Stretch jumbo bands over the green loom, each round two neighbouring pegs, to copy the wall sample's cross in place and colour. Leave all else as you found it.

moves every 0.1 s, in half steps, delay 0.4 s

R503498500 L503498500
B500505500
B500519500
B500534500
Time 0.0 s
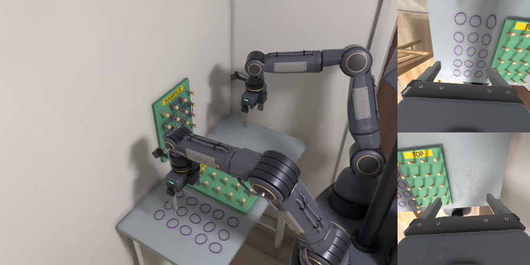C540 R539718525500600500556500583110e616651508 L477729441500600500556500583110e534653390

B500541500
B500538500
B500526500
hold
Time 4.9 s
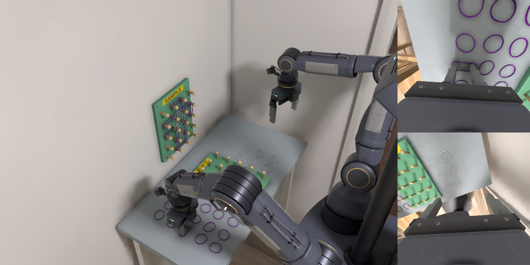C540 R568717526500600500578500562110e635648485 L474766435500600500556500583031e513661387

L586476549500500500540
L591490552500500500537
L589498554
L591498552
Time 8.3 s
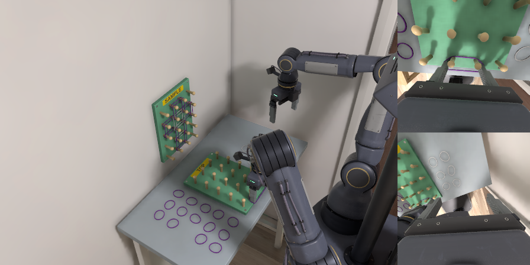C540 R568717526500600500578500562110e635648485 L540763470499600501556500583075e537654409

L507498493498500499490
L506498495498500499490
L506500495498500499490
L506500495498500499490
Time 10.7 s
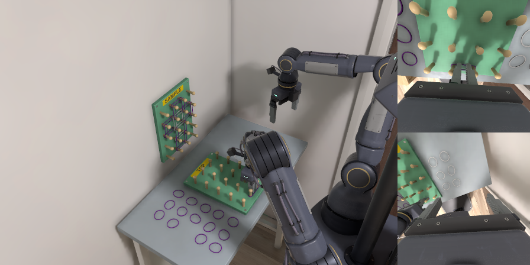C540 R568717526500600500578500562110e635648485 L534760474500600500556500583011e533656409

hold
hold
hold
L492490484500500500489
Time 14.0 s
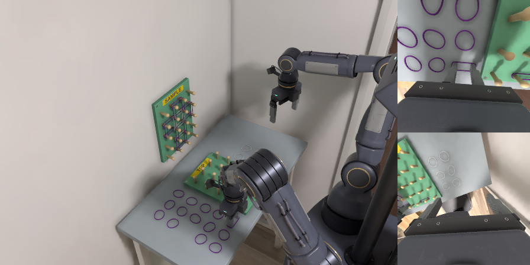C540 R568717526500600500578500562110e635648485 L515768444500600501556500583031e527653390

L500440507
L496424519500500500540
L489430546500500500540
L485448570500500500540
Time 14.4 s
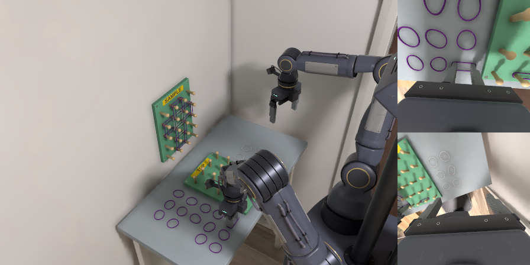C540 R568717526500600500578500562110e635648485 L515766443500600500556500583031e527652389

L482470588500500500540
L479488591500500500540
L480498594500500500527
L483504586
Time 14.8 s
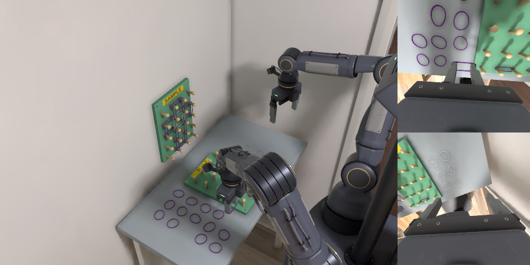C540 R568717525500600500578500562110e635648485 L513752450500600501556500583031e530650385

L487512560
L493516534
L498510513
hold
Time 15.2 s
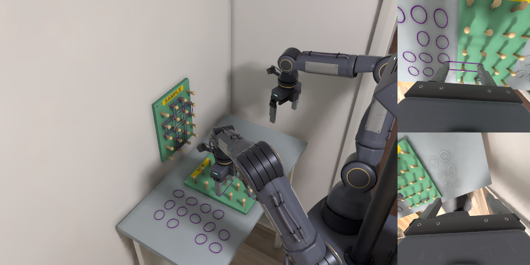C540 R568717526500600500578500562110e635648485 L509749470500600500556500583069e527655400

hold
L500498497
hold
hold
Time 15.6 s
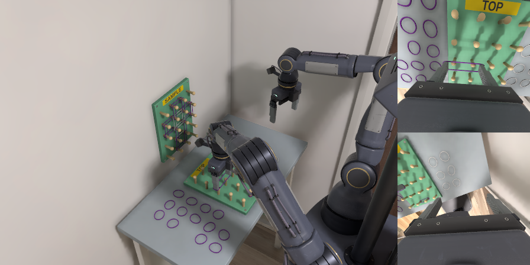C540 R568717526500600500578500562110e635648485 L507752477500600500556500583074e525660408

hold
L501510498
L501522498
L500536497
L500540497
L501540498
L503532495
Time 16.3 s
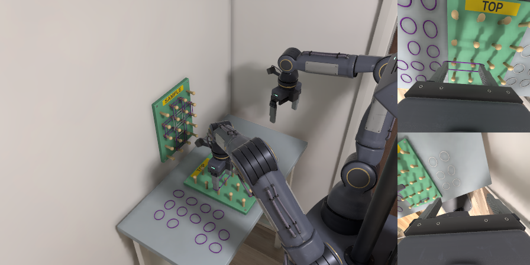C540 R568717526500600500578500562110e635648485 L507753477500600500556500583074e525660408

L515516486
L526504481
L526498481
L520498485
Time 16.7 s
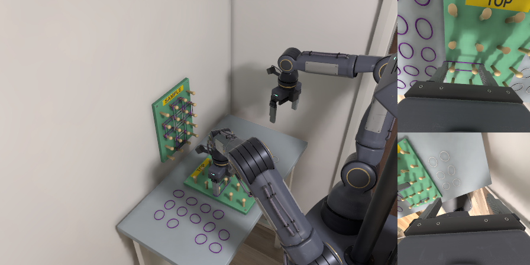C540 R568717526500600500578500562110e635648485 L507761477500600500556500583074e523662411

L516498492498502499500
L512498494498502499490
L512498494498502496490
L512498494498500496490
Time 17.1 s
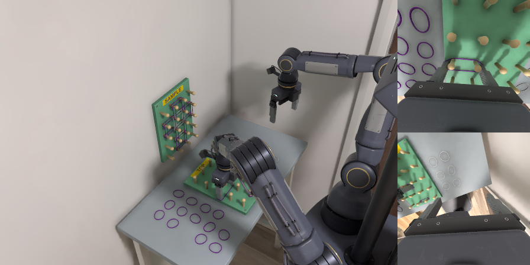C540 R568717526500600500578500562110e635648485 L511763474499600501556500583074e525660410

L509500494500500497490
L506500495498500499490
L506498495497500498490
hold
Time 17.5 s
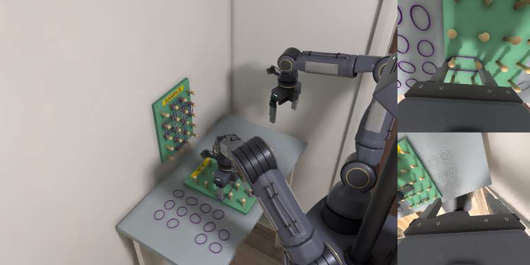C540 R568717526500600500578500562110e635648485 L511763474499600501556500583062e525660410

L506500495500500497490
L506500495500502497490
L505498496498502499490
L505498496498500499490
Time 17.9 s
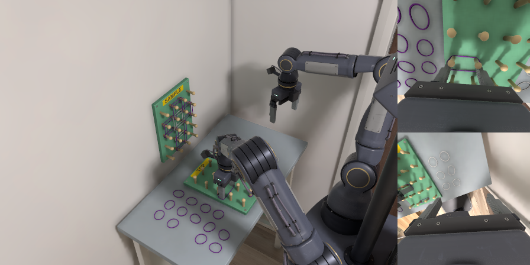C540 R568717526500600500578500562110e635648485 L511763474499600501556500583052e525660410

L505500496498500499490
L505500496498500499490
L505498496498500499490
hold
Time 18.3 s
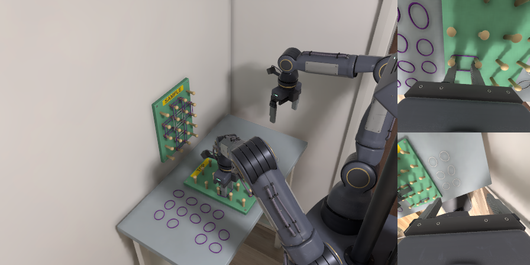C540 R568717526500600500578500562110e635648485 L512763474499600501557500582031e525660410

hold
hold
hold
L500498500
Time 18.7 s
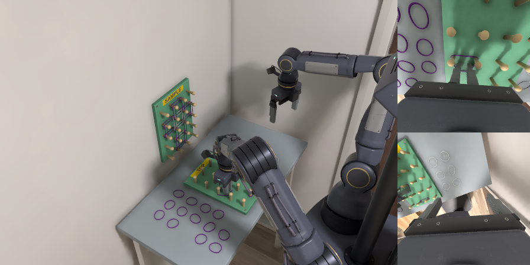C540 R568717526500600500578500562110e635648485 L512763474499600500556500583011e525660410

L492496504
L487492508
L482490512
L476490517
L467488523
L461470527
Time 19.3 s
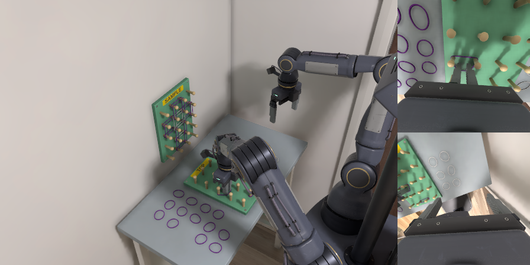C540 R568717526500600500578500562110e635648485 L511763474499600500556500583011e525661410

L483446510
L493438503
L501464498
hold
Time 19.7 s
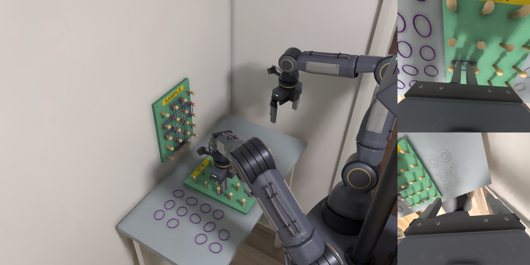C540 R568717525500600500578500562110e635648485 L507761477499600500556500583011e523662412

hold
hold
hold
hold
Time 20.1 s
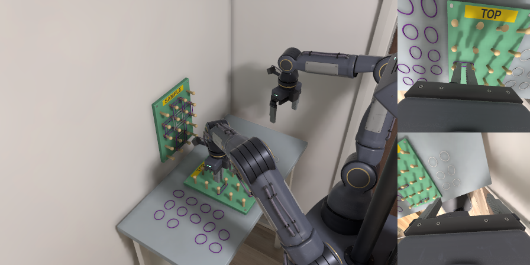C540 R568717526500600500578500562110e635648485 L504752479500600500556500583011e524661410

L500500497
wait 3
L490492486500500500489e490498486
L480484469
L462486443
L449500424
L446528420
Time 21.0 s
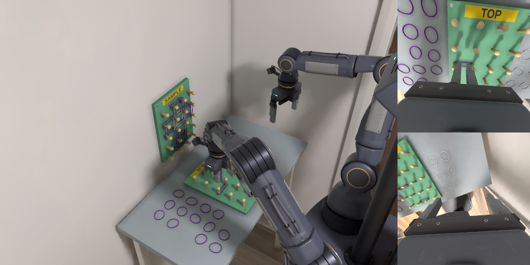C540 R568717526500600500578500562110e635648485 L504752479500600500556501583011e524661410

L456552434
L475554463
L488546482
L499526494
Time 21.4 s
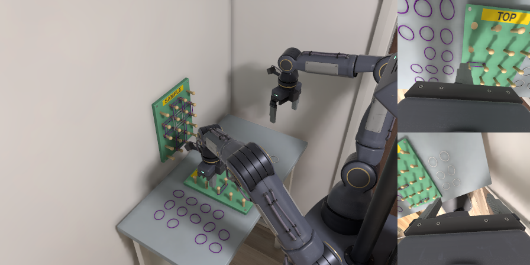C540 R568717526500600500578500562110e635648485 L497751468500600500556501583000e521659402

hold
hold
hold
hold
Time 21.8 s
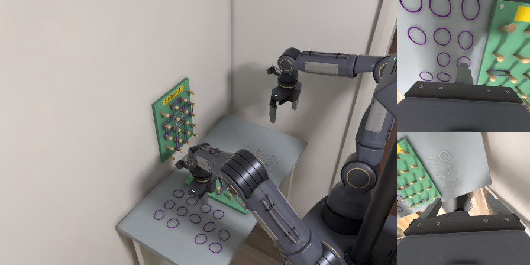C540 R568717526500600500578500562110e635648485 L490761459500600499556500583000e517660399

hold
L500498500
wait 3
L504510498503500500500
L508522496
L505524496
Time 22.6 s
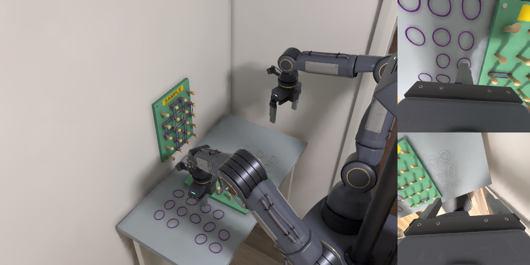C540 R568717526500600500578500562110e635648485 L490763459500600499556501583000e517661399

L501518498
L501512498
L501506498500500500532
L501502498
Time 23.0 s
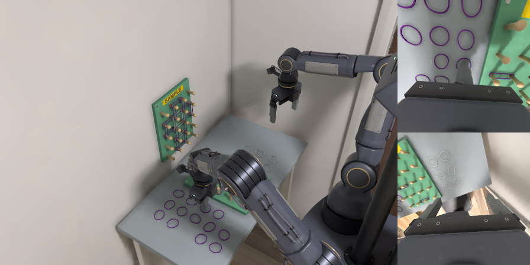C540 R568717526500600500578500562110e635648485 L491766459500600500556500583000e517661399

hold
hold
hold
hold
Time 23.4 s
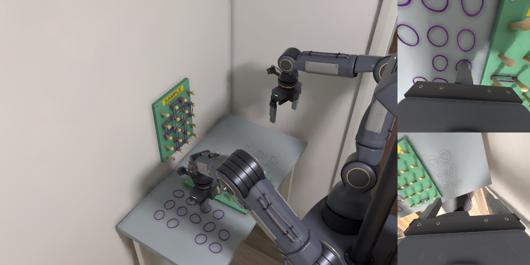C540 R568717526500600500578500562110e635648485 L491768459500600500556500583000e516662401

L497500493
L497486493
L500466497
L504436508
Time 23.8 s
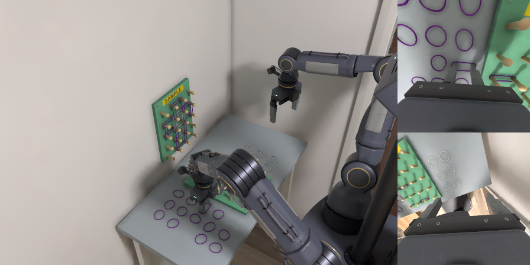C540 R568717526500600500578500562110e635648485 L491768459500600501556500583031e516662401

L507418522500500500540
L511426550500500500540
L517450576500500500540
L521478588500500500540
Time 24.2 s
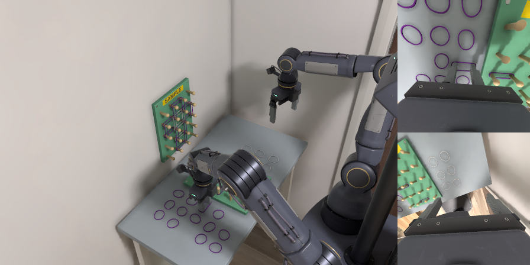C540 R568717526500600500578500562110e635648485 L491763459500600500556500583031e517661399

L521496588
L516510568
L509516539
L506512516
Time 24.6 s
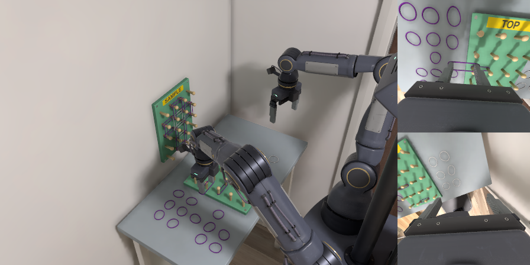C540 R568717526500600500578500562110e635648485 L493750471500600500556500583056e520660402

hold
L500498497
hold
hold
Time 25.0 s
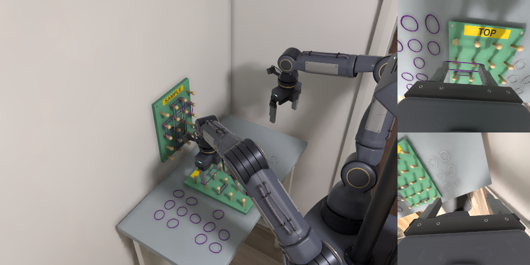C540 R568717526500600500578500562110e635648485 L496752484500600500556500583073e521665414

hold
L501510498
L501522498
L500534497
L500540497
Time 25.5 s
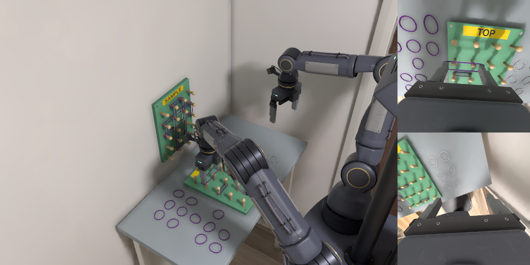C540 R568717526500600500578500562110e635648485 L496752484500600501556500583073e521666414

L502540497
L505532496
L515518489
L524504480
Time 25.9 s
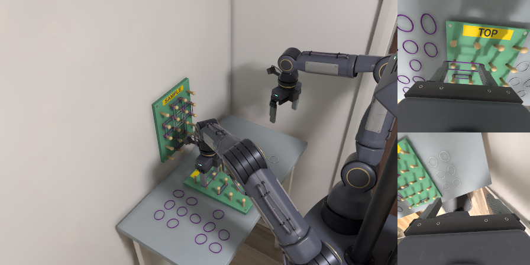C540 R568717526500600500578500562110e635648485 L496756484500600501556500583073e520667416

L523498482
L520498485
L517498490498500499500
L510498493497500498490
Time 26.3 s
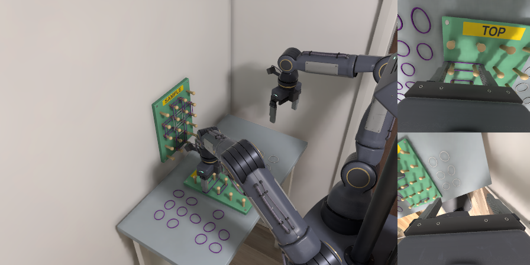C540 R568717526500600500578500562110e635648485 L498763483500600500556500583073e519668417

L510498493497500498490
L510500493498500499490
hold
L509498494498502496490
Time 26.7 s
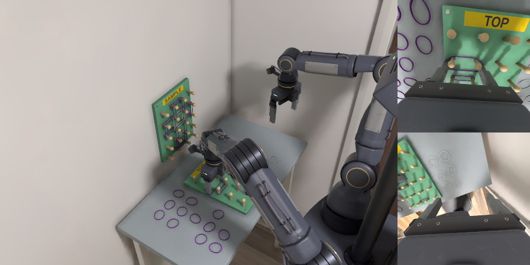C540 R568717526500600500578500562110e635648485 L500763481499600501556499583073e521666415

L509498494498502496490
L509500494498500496490
hold
L506500495498500499490
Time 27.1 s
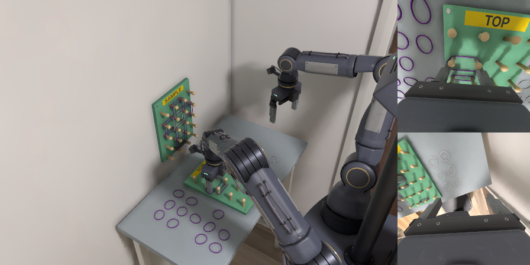C540 R568717526500600500578500562110e635648485 L500763481498600501556500583061e521666415

L506500495498500499490
L505498496498500499490
L503498495498500499490
L503500495498502499490
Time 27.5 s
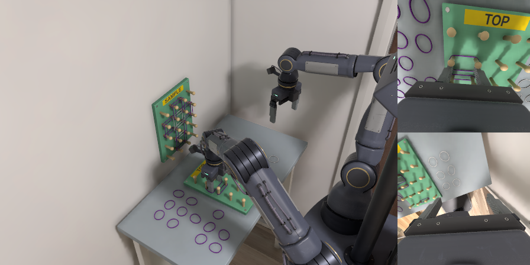C540 R568717526500600500578500562110e635648485 L501763481499600501556500583050e521666415

hold
L505498496500500497490
L505498496500500497490
L505498496498500499490
L505500496498500499490
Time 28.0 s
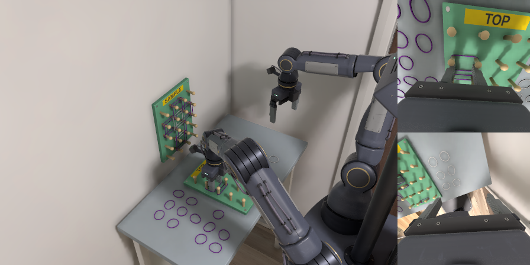C540 R568717526500600500578500562110e635648485 L501763481499600501556500583037e521666415

L503500495
hold
L498498499
L492496504
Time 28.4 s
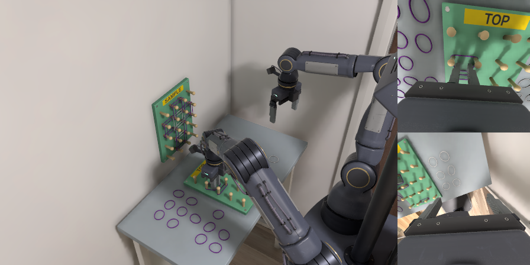C540 R568717526500600500578500562110e635648485 L501763481499600501556500583017e521666415

L487492508
L480490510500500500504
L477490515500500500500
L470490518
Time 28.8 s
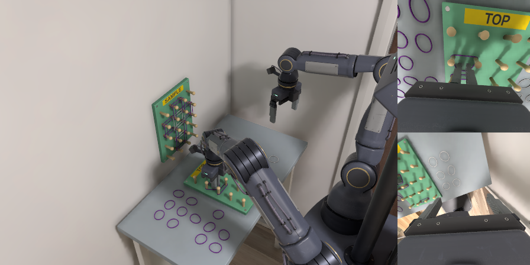C540 R568717526500600500578500562110e635648485 L501763481499600500556500583010e520666416

L479476512
L487444508500500500497
L495440504
L500466500
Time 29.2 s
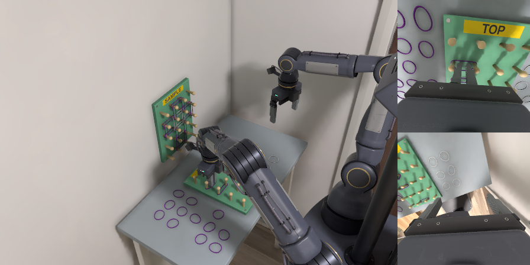C540 R568717526500600500578500562110e635648485 L497762484499600500556500583010e519668417

L500492497
hold
hold
hold
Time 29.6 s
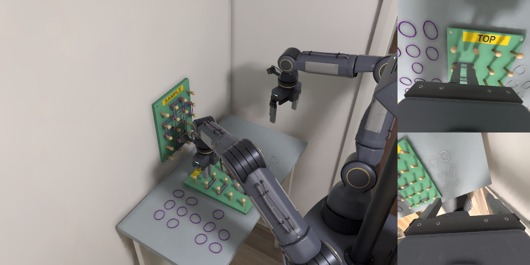C540 R568717526500600500578500562110e635648485 L494753486500600500556500583014e520668417

hold
L492490487500500500489
L478484472
L455488446e479492458
L441500428
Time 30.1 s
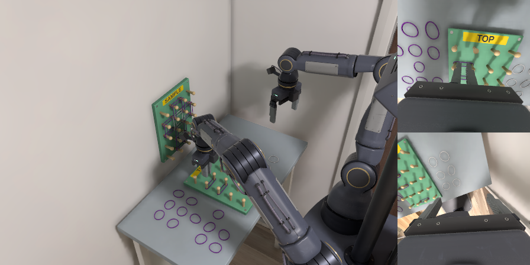C540 R568717526500600500578500562110e635648485 L493752486500600500556500583011e520668417

L439526427
L451552438
L471558462
L489544485
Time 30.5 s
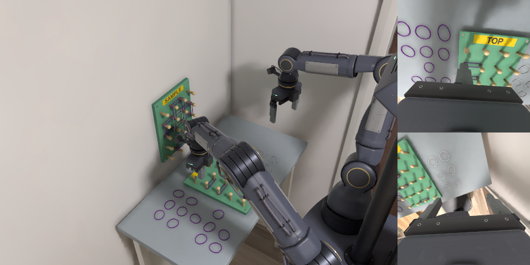C540 R568717526500600500578500562110e635648485 L487750478500600500556500583000e518666412

L498524496
hold
hold
hold
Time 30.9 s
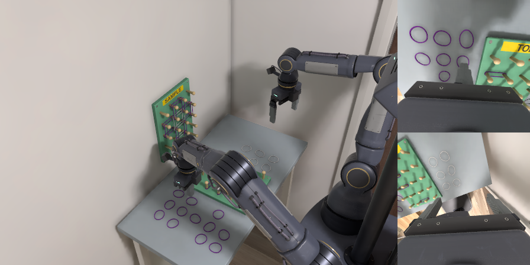C540 R568717526500600500578500562110e635648485 L478760468500600500556500583000e512667406

L505512496
L507524493
L506524495
L504516498
L501512498
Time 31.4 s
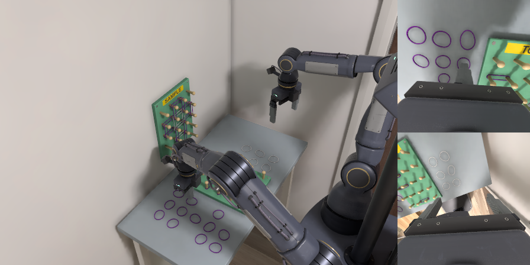C540 R568717526500600500578500562110e635648485 L477762468500600500556500583000e511668406

L498506499502500501532
L500504500
hold
L500504497
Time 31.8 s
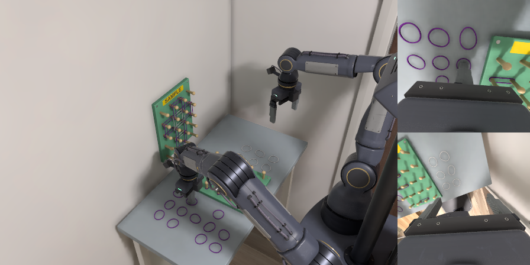C540 R568717526500600500578500562110e635648485 L479767467500600500556500583000e511669407

hold
hold
L497500493
L497486493
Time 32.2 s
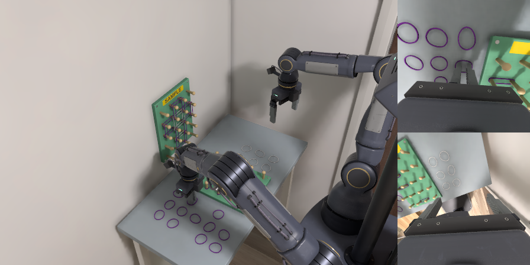C540 R568717526500600500578500562110e635648485 L479768468500600501556500583019e511670407

L498466496
L505436511
L513420524500500500540
L524430549500500500540
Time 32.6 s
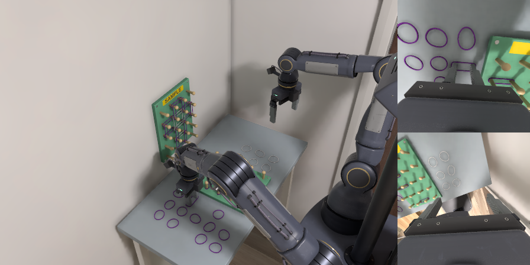C540 R568717526500600500578500562110e635648485 L479768467500600500556500583031e511670407

L532452572500500500540
L538474588498500499540
L539490594500500500540
L539500589500500500527
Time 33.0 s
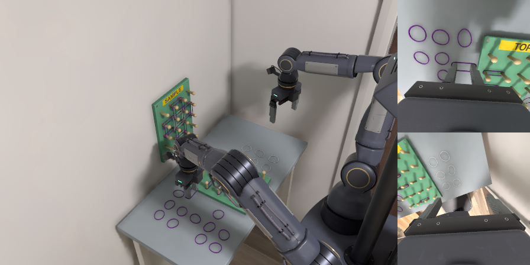C540 R568717526500600500578500562110e635648485 L479756470499600500556500583031e514666406

L539502587
L528510561
L516516536
L505510513
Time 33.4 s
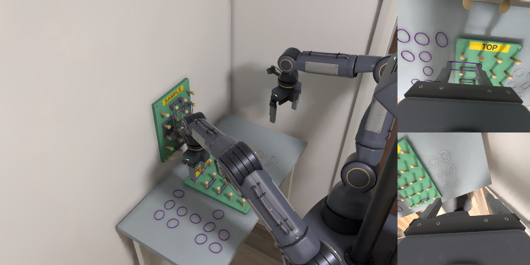C540 R568717526500600500578500562110e635648485 L487749487500600500556500583063e517671418

hold
hold
hold
hold
